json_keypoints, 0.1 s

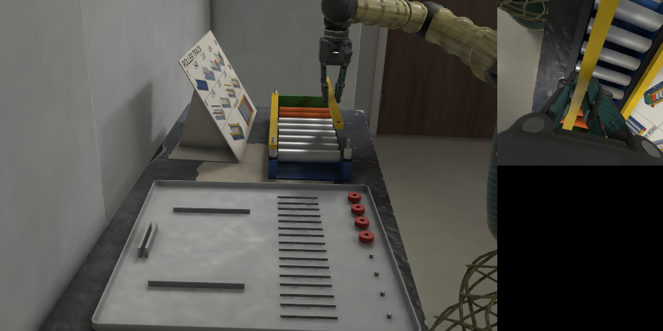R 478 -412 916, 1 1 -100, 100 -7 1, 20. Base. Camera 720 989 1335, -1 -91 -41, -100 1 1
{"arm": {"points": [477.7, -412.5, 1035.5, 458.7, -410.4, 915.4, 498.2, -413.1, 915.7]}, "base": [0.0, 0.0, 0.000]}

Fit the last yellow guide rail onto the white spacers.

{"arm": {"points": [475.9, -415.7, 1020.1, 465.7, -414.8, 900.1, 486.1, -416.2, 900.1]}, "base": [-0.1, 0.0, -0.001]}
